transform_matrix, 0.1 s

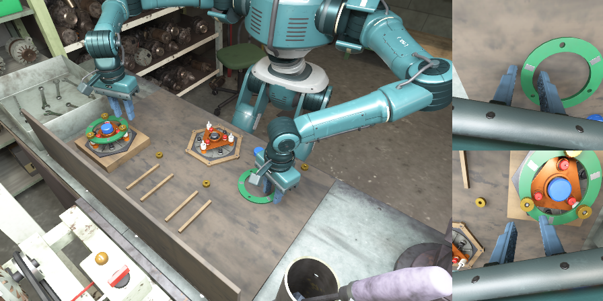R 523 -277 137, 0 0 -100, 22 -97 0, 33. L 488 186 34, 1 0 -100, -43 -90 -1, 31. Base. Camera 932 313 650, -60 -36 -71, -52 86 0
right matrix: 0.975 0.224 -0.002 0.523 0.224 -0.975 0.000 -0.277 -0.002 0.000 -1.000 0.137; gripper: 0.033
left matrix: 0.901 -0.434 0.005 0.488 -0.434 -0.901 0.004 0.186 0.003 -0.006 -1.000 0.034; gripper: 0.031
base: 0.000 0.000 0.000

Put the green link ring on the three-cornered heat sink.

left matrix: 0.900 -0.435 0.006 0.488 -0.435 -0.900 0.003 0.186 0.004 -0.006 -1.000 0.025
